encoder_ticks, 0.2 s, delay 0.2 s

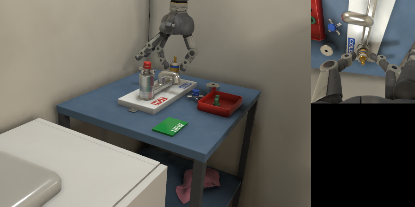R joints 10 45 2 86 -17 56 -40, 676 -96 89, 0 0 -100, 95 30 0, 39, tips 0 -32 176, 30 125 157, 0 30 178, -30 125 157. Torso joints 789. Base. Camera 51 741 369, 59 -71 -38, -75 -66 4
2165,2565,2073,3031,1854,2687,1596,39,0,-32,176,30,125,157,0,30,178,-30,125,157,789,0,0,2048

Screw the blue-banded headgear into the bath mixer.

2225,2568,2161,3033,1769,2690,1259,28,0,-27,176,30,125,156,0,25,178,-30,124,158,789,0,0,2048
